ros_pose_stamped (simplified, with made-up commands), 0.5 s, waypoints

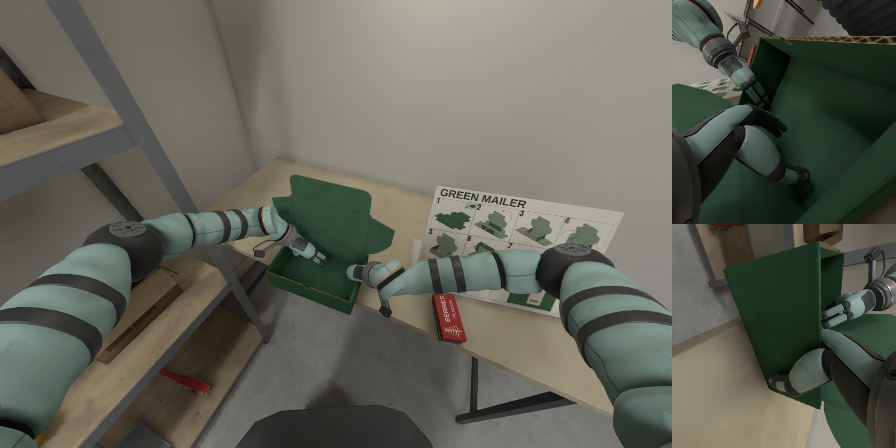R 500 -100 25, 49 -31 -82, 40 91 -10, 5, tips 13 28 104, 17 45 105, 3 45 106. L 558 53 31, 28 -13 -95, 43 90 0, 59, tips 13 -4 104, 17 -76 105, 3 -76 105. Base. Head -3 39. Camera 134 -3 613, 71 -4 -71, -5 -100 1
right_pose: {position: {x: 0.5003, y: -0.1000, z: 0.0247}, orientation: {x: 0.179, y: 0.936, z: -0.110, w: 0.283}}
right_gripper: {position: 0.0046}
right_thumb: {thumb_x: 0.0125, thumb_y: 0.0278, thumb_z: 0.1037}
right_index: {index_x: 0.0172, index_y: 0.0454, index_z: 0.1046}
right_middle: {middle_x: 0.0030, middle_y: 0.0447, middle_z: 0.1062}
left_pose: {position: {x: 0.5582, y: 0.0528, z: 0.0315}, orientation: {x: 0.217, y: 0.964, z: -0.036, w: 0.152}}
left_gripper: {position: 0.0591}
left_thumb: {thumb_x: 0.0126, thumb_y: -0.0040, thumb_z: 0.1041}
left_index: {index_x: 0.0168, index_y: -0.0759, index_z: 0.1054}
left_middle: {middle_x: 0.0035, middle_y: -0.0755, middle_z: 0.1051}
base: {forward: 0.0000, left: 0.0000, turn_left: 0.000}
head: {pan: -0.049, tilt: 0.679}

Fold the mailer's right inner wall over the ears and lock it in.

right_pose: {position: {x: 0.5262, y: -0.1160, z: 0.0212}, orientation: {x: 0.120, y: 0.946, z: -0.093, w: 0.287}}
right_gripper: {position: 0.0000}
right_thumb: {thumb_x: 0.0137, thumb_y: 0.0414, thumb_z: 0.0988}
right_index: {index_x: 0.0168, index_y: 0.0364, index_z: 0.1011}
right_middle: {middle_x: 0.0037, middle_y: 0.0377, middle_z: 0.1028}
left_pose: {position: {x: 0.5507, y: 0.0538, z: 0.1224}, orientation: {x: 0.219, y: 0.963, z: -0.034, w: 0.152}}
left_gripper: {position: 0.0568}
left_thumb: {thumb_x: 0.0125, thumb_y: -0.0057, thumb_z: 0.1042}
left_index: {index_x: 0.0175, index_y: -0.0752, index_z: 0.1052}
left_middle: {middle_x: 0.0035, middle_y: -0.0756, middle_z: 0.1051}
